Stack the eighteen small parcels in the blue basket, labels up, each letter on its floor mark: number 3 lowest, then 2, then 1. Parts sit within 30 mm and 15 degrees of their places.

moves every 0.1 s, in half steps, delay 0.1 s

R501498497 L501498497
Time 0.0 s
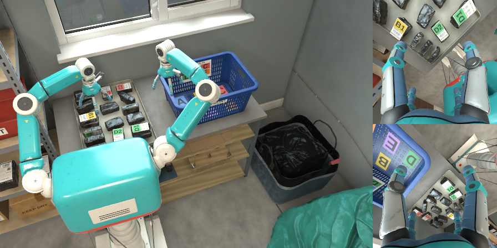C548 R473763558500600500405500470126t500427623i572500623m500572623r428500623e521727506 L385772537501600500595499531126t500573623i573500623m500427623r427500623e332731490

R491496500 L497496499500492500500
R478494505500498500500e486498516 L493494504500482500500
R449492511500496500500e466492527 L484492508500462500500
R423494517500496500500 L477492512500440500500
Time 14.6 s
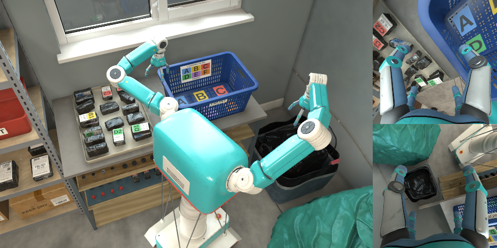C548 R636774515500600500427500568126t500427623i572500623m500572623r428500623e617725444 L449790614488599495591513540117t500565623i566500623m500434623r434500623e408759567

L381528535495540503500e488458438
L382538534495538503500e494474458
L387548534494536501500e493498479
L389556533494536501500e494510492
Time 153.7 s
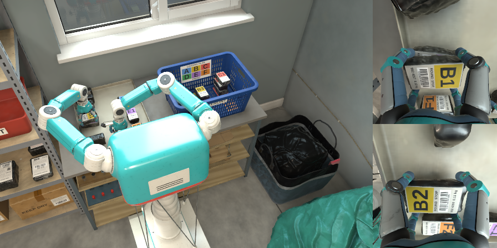C548 R405842545491600497541507591103t500441625i558500624m500557624r443500624e477763568 L352842575500600500540500592101t500558624i557500623m500444624r444500624e338768507

R560412546498546496500 L505468502500496500500
R573414554497556495500 L513454500500490500500
R579416560497560495500 L537446506501474502500i477501500r520501500
R581418559497562495500 L563446512501456502500i477501499m501520500r520501500
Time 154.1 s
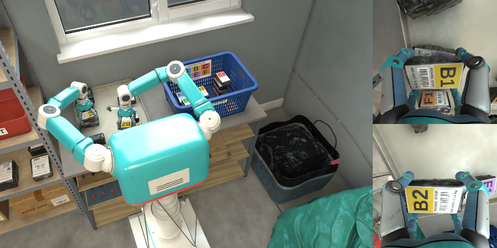C548 R418824556493600497571507570103t500441625i558500624m500557624r443500624e493749573 L354835576500600500534500594101t500558624i557500624m500444624r444500624e339764507

R581418559497562495500t500510501i478499500r520499500 L588454517500438500500i477501499m501520500r520501500e538466530
R582416561497562495500i478499500r520499500 L608466521500424500500i477502499m501520500r520502500e550470539
R582416561497562495500i478498500r520498500 L618478522500414500500i477502500m501520500r520502500e561476547
R582420561499562494500i478498500r520498500 L620488523500412500500i477502500m501520500r520502500e568480548
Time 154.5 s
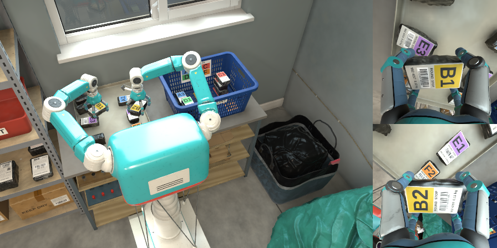C548 R436806570495600498596505529103t500441625i558500624m500557624r443500624e512738574 L375827580500600500485500599101t500558624i557500624m500444624r444500624e350757515

R582424561500562496500i478498500r520498500 L618494524502412499500i477502500m501520500r520502500
R585432564500564496500i478498500m501479500r520498500 L616502523500414500500i477502499m501520500r520502500
R591448567502570495500i478498500m501479500r520498500e569476485 L608510521500418500500i477502499m501520500r520502500
R596466572502574495500i478498500m501479500r520498500e566482484 L595514518500428500500i477502499m501520500r520502500
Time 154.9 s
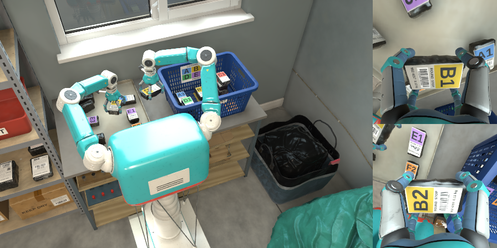C548 R454792584498600499598502481103t500441625i558500624m500557624r443500624e529731571 L400827585500600500428500570101t500558624i557500624m500444624r444500624e367756526

R598480575502576495500i478498500m501479500r520498500 L569514511502448499500i477503499m501520500r520503500
R601494576502576495500i478498500m501479500r520498500 L545508508502468499500i477503499m501520500r520503500
R601506576504576495500i478498500m501479500r520497500 L520502503500484500500i477503499m501520500r520503500
R597516574504574495500i478497500m501479500r520497500 Li477503499m501520500r520503500
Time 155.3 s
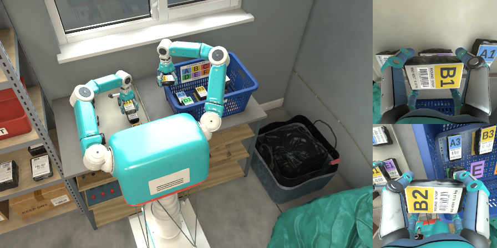C548 R476789601502600500571499430103t500441625i558500624m500557624r443500624e543732570 L414830588500600500409500541101t500558624i557500624m500444624r444500624e375757530

R592534569504572495500i478497500m501479500r520497500e538514498 Li477503499m501520500r520503500
R586552566504568495500i478497500m501479500r520497500 Li477503499m502520500r520503500
R582568561507562496500i478497500m501479500r520497500 Li477503499m502520500r520503500
R578580559507558496500i478497500m501479500r520497500 Li477503499m502520500r520504500
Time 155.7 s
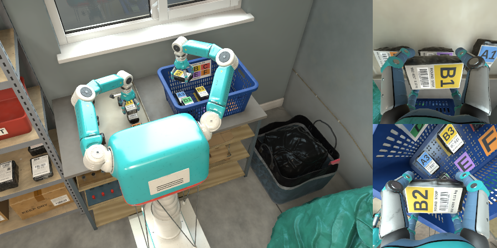C548 R496798617505600501525500403103t500441625i558500624m500557624r443500624e550737571 L414830588500600500409500540101t500558624i557500624m500444624r444500624e375757530

R576582555505558497500i478497500m501479500r521497500 Li477504499m502520500r520504500
R573582554505556497500i478497500m501479500r521497500 Li477504499m502520500r520504500
R570576552508552498500i478497500m501479500r521497500 Li477504499m502520500r520504500
R563568546506548499500i478496500m501479500r521496500e509544518 Li477504499m502520500r520504500
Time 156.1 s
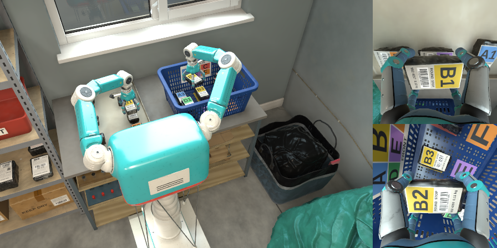C548 R512817630508600502482504402103t500441625i558500624m500557624r443500624e553745575 L414830588500600500409500540101t500558624i557500624m500444624r444500624e375757530

R546548532504536500500i478496500m501479500r521496500e506536515 Li477504499m502520500r520504500
R528528519504522498500i477496500m501479500r520496500 Li477504499m502520500r520504500
R514510509i477496500m501479500r520496500 L501496497i477504499m502520500r520504500
Ri477496500m501479500r520496500 Li477504499m502520500r520504500
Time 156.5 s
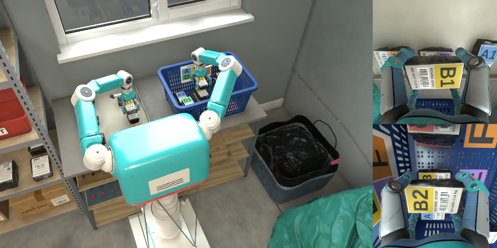C548 R521827636510599503460507409103t500441625i558500624m500557624r443500624e554751577 L414830588500600500409500541101t500558624i557500624m500444624r444500624e375757530

Ri477496500m501479500r521496500 Li477504499m502520500r520504500
Ri477496500m501479500r521496500 Li477504499m502520500r520504500
Ri477496500m501479500r520496500 Li477504499m502520500r520504500
Ri477496500m501479500r520496500 Li477504499m502520500r520504500
R501504497i477496500m501479500r520496500 L500504500i477504499m502520500r520504500
R501520497499500503500i477496500m502479500r520496500 L500518500500504500500i477504499m502519500r520505500
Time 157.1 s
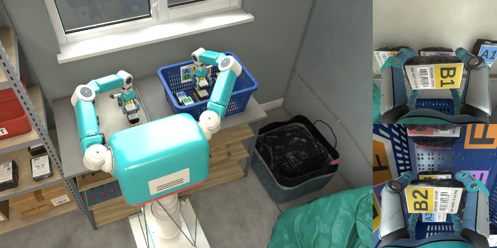C548 R521828637510599504460507409103t500441625i558500624m500557624r443500624e554751577 L414830588500600500409500541101t500558624i557500624m500444624r444500624e375757530

R502536495497498504500i477496500m502480500r520496500 L500532500500508500500i477505499m502519500r520505500
R503544496i477496500m502480500r520496500 L500540500499508498500i477505499m502519500r520505500
R501538497498498501500i477496500m502480500r520496500 L500536500499506498500t500489501i477505499m502519500r520505500
R499522498i477496500m502480500r520495500 L499522498i477505499m502519500r520505500
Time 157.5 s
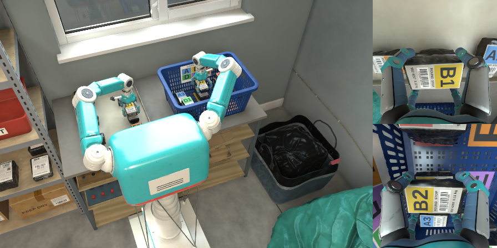C548 R521836636508600502461505408103t500441625i558500624m500557624r443500624e553755579 L413838589501600499411501545101t500558624i557500624m500444624r444500624e375763531

R501508497i477495500m502480500r520495500 L499508498i477505499m502519500r520505500
Ri477495500m502480500r520495500 Li476505499m502519500r520505500
R501498497i477495500m502480500r520495500 Li476505499m502519500r520505500
Ri477495500m502480500r520495500 Li476505499m502519500r520505500
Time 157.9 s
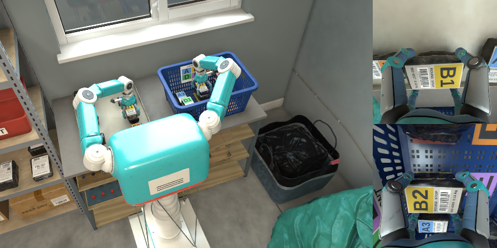C548 R521839636508600502461505408103t500441625i558500624m500557624r443500624e553756579 L413841589501600499411501546101t500558624i556500624m500444624r444500624e375763531

Ri477495500m502480500r520495500 Li476505499m502519500r520505500
Rt500505501i488498501m501490501r510498501 Lt500494501i488503501m501509501r510503501
R501498497t500499500i500500501m500500501r500500501 L502494499t500500499i500500501m500500501r500500501
R499500498t500498500i502500500m500501500r499500500 Lt500502500i502500500m500499500r499500500
R502500499t500497500i503500500m500502500r498500500 L501494497t500503500i502500500m500498500r498500500
R502496499t500497500i503500500m500503500r497500500 L501488497t500504501i503500500m500497500r497500500
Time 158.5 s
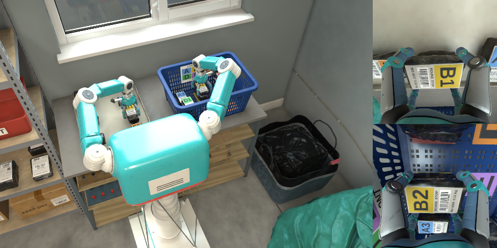C548 R521839636508600502461505408108t500439624i561500624m500559624r441500624e553756579 L413841589501600499411501546106t500561624i559500624m500441624r442500624e375763531

R501488497t500493500i508500500m500509500r492500500 L501478497t500508500i508500500m500492500r491500500
R498470496t500491499i512500499m500514499r487500499 L493462499500504500500i509500499m500491499r491500499
R493446495t500491498i509500499m500511499r490500499 L477446503503512501500t500504499i506500499m500494499
R478426489t500495499 L452438507506522499500
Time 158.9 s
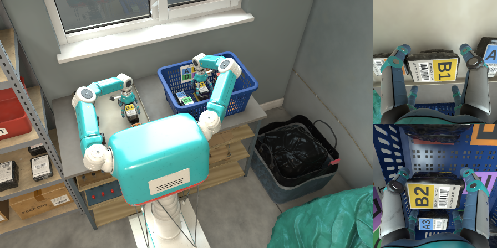C548 R521834636508600502461505408126t500429624i572500623m500572623r429500623e554754578 L411833589501600500413500549121t500568624i567500623m500433623r433500623e374759530

R460412480501500502500i501500500m500501500 L425440512510536497500
R440408472 L398450517513550500500
R423410466499500503500 L384460520516558501500
R413414459e461454491 L378472521517560502500
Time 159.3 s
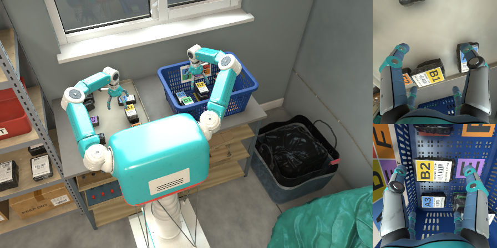C548 R508815630507600502461505408126t500427623i573500623m500573623r427500623e551745575 L391822593503600509435495576122t500568623i568500623m500432623r432500623e360757523

R410416457 L374480523518562504500
R408420458499500503500 L373488521519562506500
R405428457 L374494523520562508500
R400442455499502503500 L379502523519560510500
